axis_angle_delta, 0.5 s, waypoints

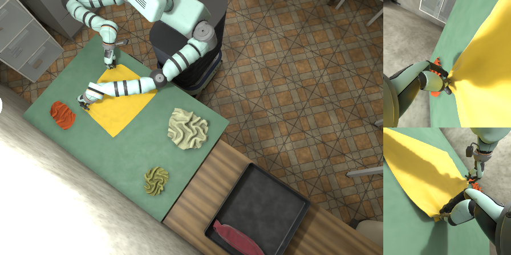R 510 -124 23, -1 -1 -100, 97 24 -1, 0, tips 11 31 104, 18 40 105, 6 42 105. L 771 -88 25, 35 11 -93, -29 96 0, 0, tips 15 -51 99, 18 -62 104, 5 -28 99. Base. Camera 798 600 1245, -20 -15 -97, -57 82 -1

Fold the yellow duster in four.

right position: -0.1 -2.1 0.0; rotation: -0.32 0.75 0.58 1.9; thumb: 0.6 3.2 -1.8; index: -0.3 -2.3 -1.3; middle: -0.2 -1.0 -0.6
left position: -0.1 -2.0 -0.1; rotation: 0.24 -0.85 0.48 2.8; thumb: 0.2 -1.6 -1.2; index: -0.1 1.7 -0.5; middle: 0.0 0.1 -0.1
base: 0.0 0.0 0.0
